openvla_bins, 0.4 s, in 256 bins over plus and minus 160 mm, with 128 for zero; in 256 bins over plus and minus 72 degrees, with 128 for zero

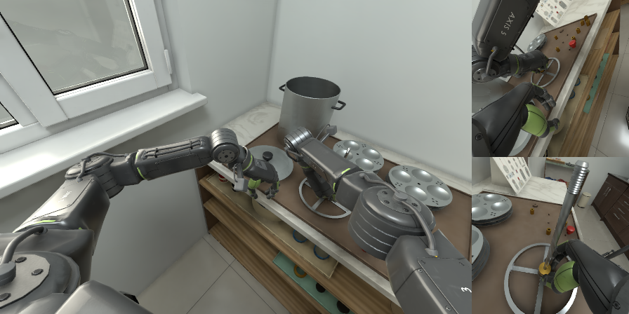R 301 110 657, 31 48 82, 49 66 -57, 19, tips 14 30 124, 24 66 125, 6 61 124, -10 43 56, -22 42 51. L 78 113 598, 0 73 68, -98 13 -14, 24, tips 15 -27 124, 24 -66 125, 6 -66 125, -10 -40 66, -21 -39 60. Base. Camera 1437, 0 -73 -68

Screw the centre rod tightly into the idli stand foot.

128 128 127 128 128 128 61 125 118 130 129 135 129 128 131 129 128 128 128 128 128 128 128 128 128 128 128 128 65 128 128 128 128 128 128 128 128 128 128 128 128 128 128 128 128 128 128
